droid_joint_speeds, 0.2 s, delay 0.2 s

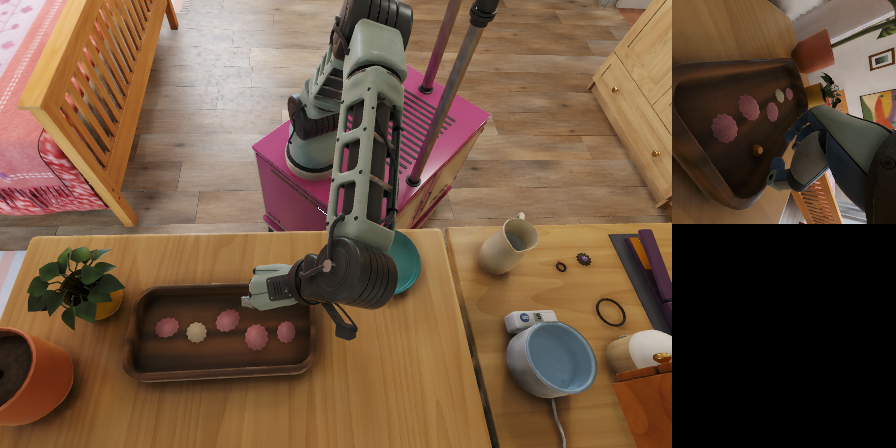R joints -68 27 -32 80 -29 86 69, 752 284 56, -23 -33 -91, 83 -56 0, 15, tips 14 20 91, 14 59 92, 5 37 62, -8 34 55, -18 33 50. Camera 872 475 662, -42 -29 -86, -66 75 7

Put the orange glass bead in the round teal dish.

[-0.01, 0.01, 0.01, 0.11, 0.00, -0.09, 0.06, 0.79, 0.000, -0.006, 0.000, 0.000, 0.008, -0.002, 0.000, 0.000, 0.000, 0.000, 0.000, 0.000, 0.000, 0.000, 0.000]
